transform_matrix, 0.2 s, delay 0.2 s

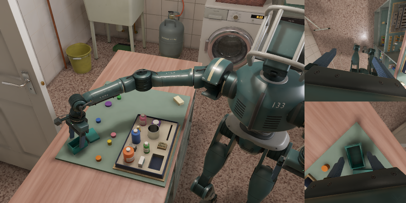R 536 -633 60, 24 -4 -97, -15 -99 0, 69. L 363 206 278, 0 0 -100, 0 -100 0, 110. Base. Camera 962 113 1024, -59 -44 -68, -59 81 -1
right matrix: 0.960 -0.146 0.240 0.536 -0.141 -0.989 -0.035 -0.633 0.242 0.000 -0.970 0.060; gripper: 0.069
left matrix: 1.000 0.001 0.000 0.363 0.001 -1.000 0.000 0.206 0.000 0.000 -1.000 0.278; gripper: 0.110
base: 0.000 0.000 0.000

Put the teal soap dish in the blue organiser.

right matrix: 0.960 -0.146 0.240 0.536 -0.141 -0.989 -0.036 -0.633 0.242 0.001 -0.970 0.048; gripper: 0.047
left matrix: 1.000 0.001 0.000 0.362 0.001 -1.000 0.000 0.206 0.000 0.000 -1.000 0.278
